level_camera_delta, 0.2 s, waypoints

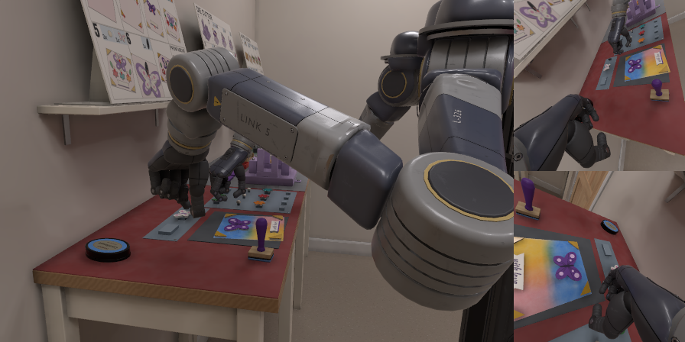R -68 287 936, 6 100 5, -78 7 -63, 11, tips 17 28 106, 18 63 108, 6 44 74, -10 40 66, -21 39 59. L -104 195 559, 0 100 0, 49 0 -87, 12, tips 18 -28 107, 17 -67 108, 6 -43 74, -10 -40 66, -22 -39 59. Base. Camera 1144, 0 22 98, 100 -1 0

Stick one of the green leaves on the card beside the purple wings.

R475501545497460503497t500502499i500498499m501500500r500500499l499500500 L500500500500500500501t500500500i500500500m500500500r500500500l500500500 B500500500
